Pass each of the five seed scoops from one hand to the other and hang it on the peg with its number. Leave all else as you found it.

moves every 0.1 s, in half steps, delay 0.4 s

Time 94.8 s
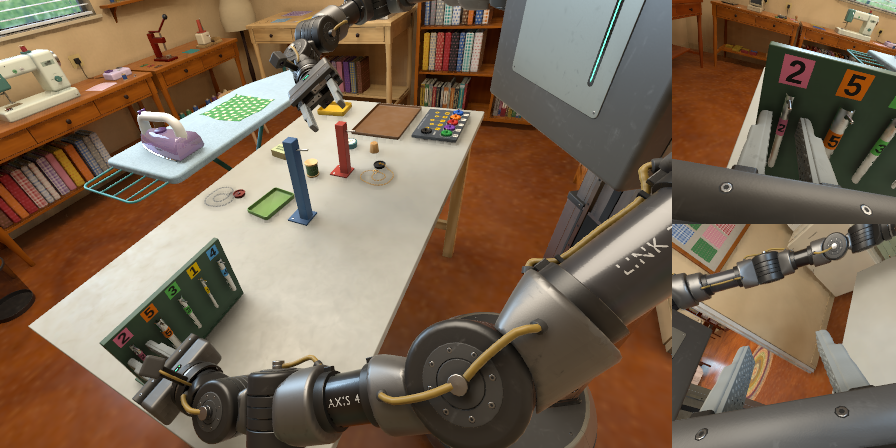C540 R486565410526523406418557492060e521530517 L406620320413517546547500588024e523578282

L519462443500538500500
L518472460500536500500
L511484480500522500500
L504492493
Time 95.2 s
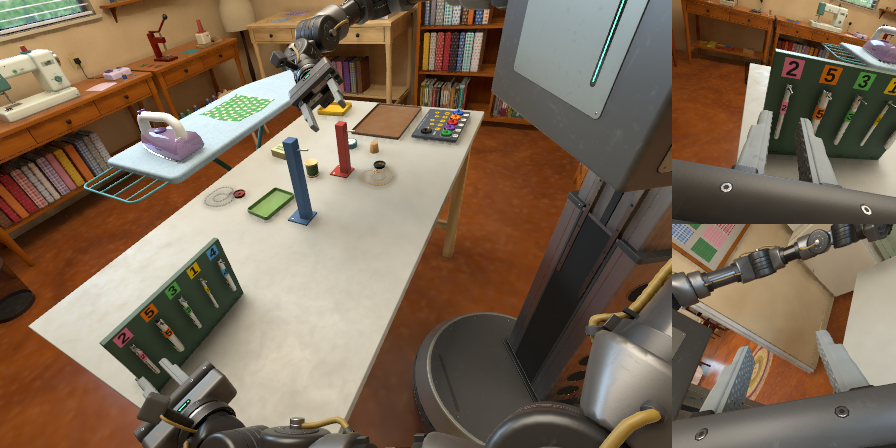C540 R487564409525524406418556492060e521530517 L417613307425517564565500576024e529571265

hold
hold
hold
hold
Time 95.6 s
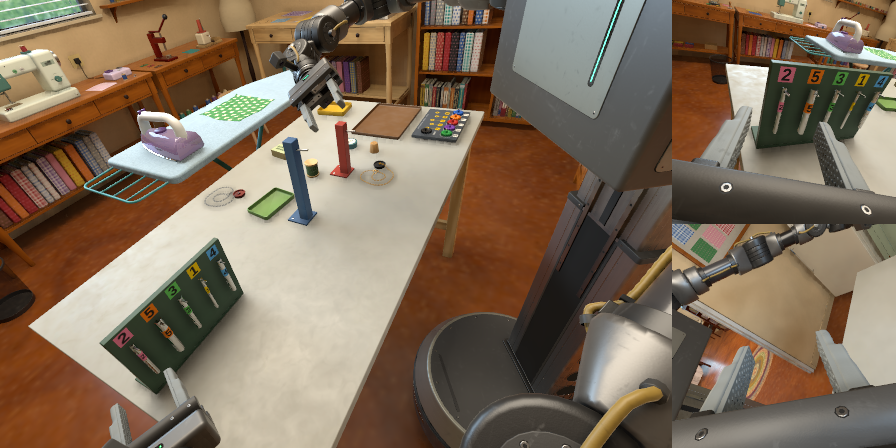C540 R486565409525523406418557492060e521530517 L420609302436517575576500565060e524565265

hold
hold
hold
hold
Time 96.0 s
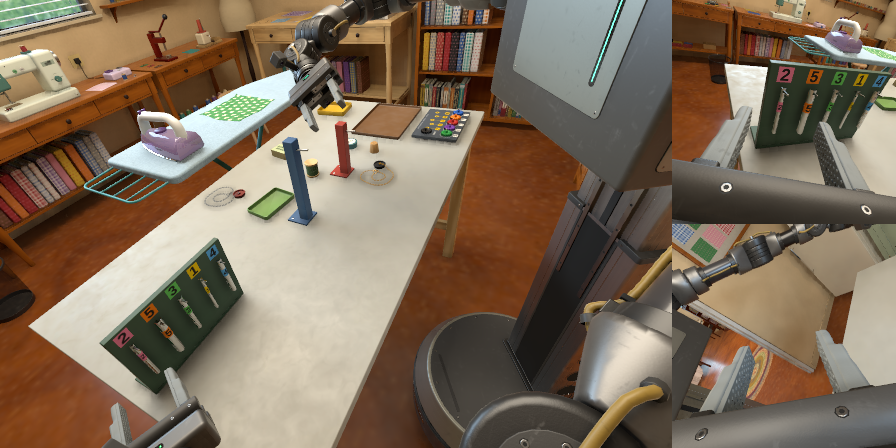C540 R486564409525523406418557492060e521530517 L420609302436517575576500565060e524565265

hold
hold
hold
hold
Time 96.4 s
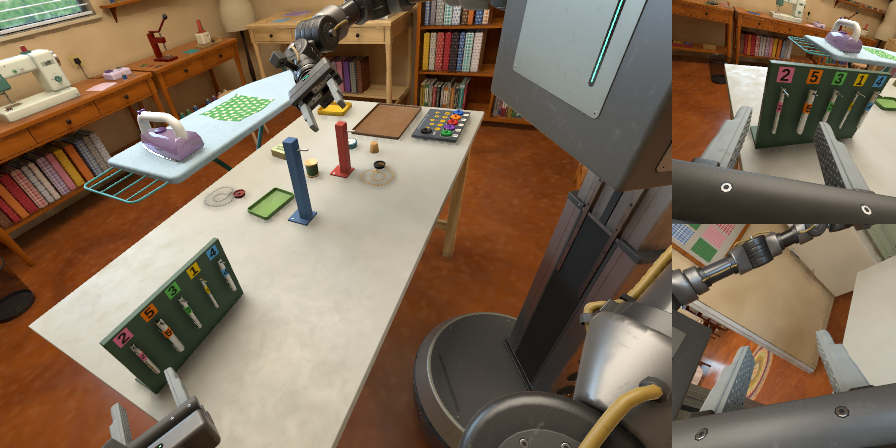C540 R486564409525524406418557492060e521530517 L420609302436517575576500565060e524565265

done
